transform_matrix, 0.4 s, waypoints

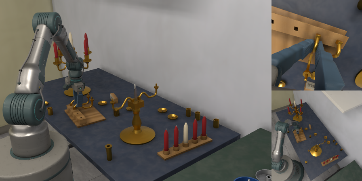R 456 376 60, -5 1 -100, 19 98 0, 9. Base. Camera -338 -1149 841, 58 72 -39, 77 -64 -5
matrix: -0.980 0.194 -0.048 0.456 0.194 0.981 0.006 0.376 0.048 -0.004 -0.999 0.060; gripper: 0.009
base: 0.000 0.000 0.000

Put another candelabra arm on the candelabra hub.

matrix: -0.980 0.194 -0.046 0.457 0.194 0.981 0.007 0.375 0.046 -0.002 -0.999 0.074; gripper: 0.000
